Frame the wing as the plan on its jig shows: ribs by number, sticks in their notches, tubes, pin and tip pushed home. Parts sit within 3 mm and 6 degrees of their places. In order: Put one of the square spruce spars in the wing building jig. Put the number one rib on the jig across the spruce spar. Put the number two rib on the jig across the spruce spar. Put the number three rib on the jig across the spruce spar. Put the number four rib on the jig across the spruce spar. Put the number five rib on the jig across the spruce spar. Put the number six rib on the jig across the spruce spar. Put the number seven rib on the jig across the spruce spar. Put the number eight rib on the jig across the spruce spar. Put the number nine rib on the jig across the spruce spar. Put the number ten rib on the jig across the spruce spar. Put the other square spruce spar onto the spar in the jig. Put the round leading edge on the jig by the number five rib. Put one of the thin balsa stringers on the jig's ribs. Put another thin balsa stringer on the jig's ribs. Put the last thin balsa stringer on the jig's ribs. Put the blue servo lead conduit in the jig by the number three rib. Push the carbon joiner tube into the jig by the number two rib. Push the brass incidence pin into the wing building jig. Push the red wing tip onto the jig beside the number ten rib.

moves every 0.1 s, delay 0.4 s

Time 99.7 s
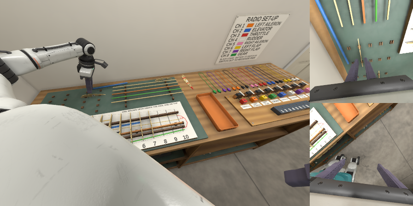C549 R577562242500600500583500444128e618508180 L396611369466594493521500402022e387538307 E534549

L500510500
L500520500
L500523500
L501519500
L501512501
L500505500
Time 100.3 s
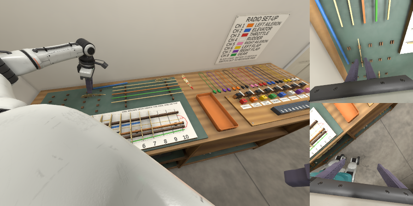C549 R577562242500600500583500444128e618508180 L396613369466594493521500402022e387539307 E534549

L500501500
hold
L500500500500500500478
hold
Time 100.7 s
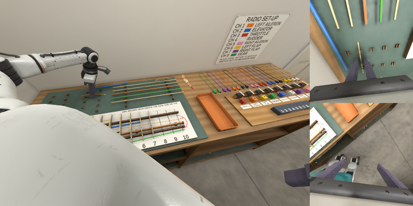C549 R577562242500600500583500444128e618508180 L396621369466594493521500402022e388540308 E534549

hold
hold
hold
hold
hold
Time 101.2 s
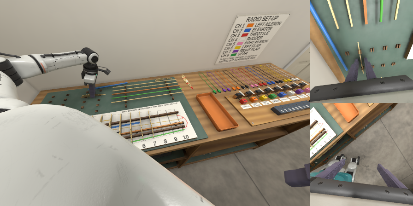C549 R577562242500600500583500444128e618508180 L396621369466594493521500402014e388540308 E534549

hold
L500486500
L501471500
L506461497500497500500
L514459493500494500500
L527473486499489500500
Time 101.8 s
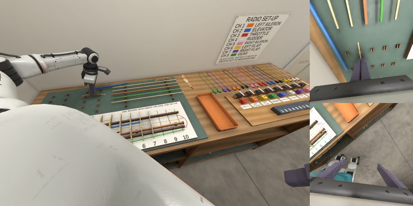C549 R577562242500600500583500444128e618508180 L396621369466594493521500402002e388540308 E534549

L538490480499484500500
L544499478499481500500e510504512
L545500477499481500500e511503513
L545500477499481500500
